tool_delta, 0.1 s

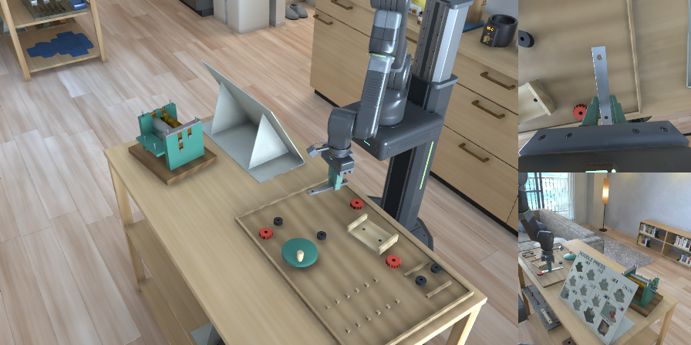R 234 1006 1196, 0 100 0, -41 0 91, 19. Base. Camera 1073, 0 63 78, 100 0 0

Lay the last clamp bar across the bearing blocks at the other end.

R544517463500500498489 B500500500
